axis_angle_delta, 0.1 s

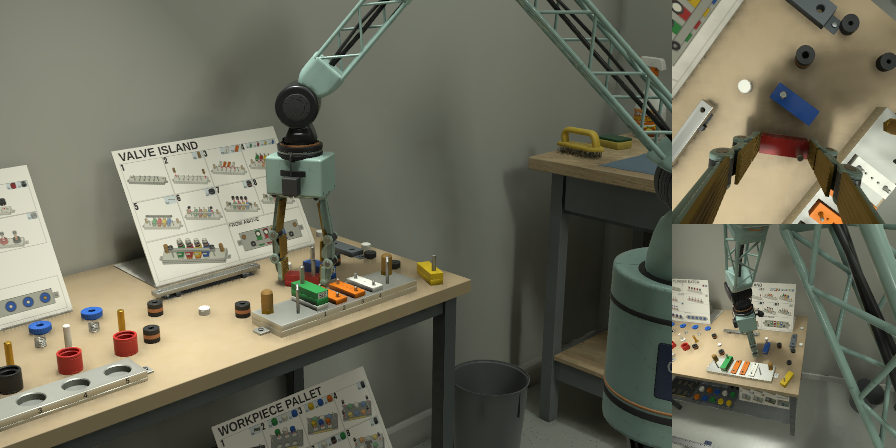R 165 -760 36, 0 0 -100, 11 99 0, 79. Base. Camera 1758 -305 621, -93 -23 -28, -23 97 -2

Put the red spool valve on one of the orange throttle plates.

rotation: 0.26 0.04 -0.96 0.1; gripper: 3.9
